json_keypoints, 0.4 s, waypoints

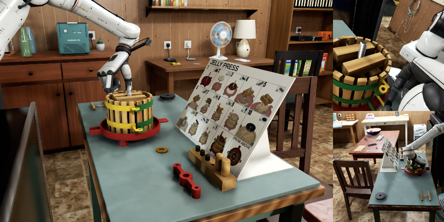R 558 69 114, 9 -21 -97, -91 -41 0, 1, tips 25 49 154, 26 80 157, 9 63 92, -14 60 81, -31 59 74. Base. Camera 225 -959 414, 44 84 -31, 89 -46 0
{"arm": {"points": [546.5, 95.0, 230.8, 567.3, 73.6, 114.1, 548.3, 64.9, 114.2], "thumb": [25.3, 49.4, 154.4], "index": [25.9, 80.5, 156.6], "middle": [9.3, 62.8, 91.8], "ring": [-14.3, 59.8, 81.4], "little": [-30.8, 58.5, 74.2]}, "base": [0.0, 0.0, 0.000]}

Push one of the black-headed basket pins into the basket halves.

{"arm": {"points": [543.1, 91.2, 221.4, 566.7, 73.2, 104.7, 548.6, 64.9, 104.1], "thumb": [25.2, 52.7, 152.6], "index": [26.9, 76.9, 154.7], "ring": [-14.7, 59.5, 81.6], "little": [-29.7, 57.7, 75.0]}, "base": [0.1, 0.1, 0.000]}
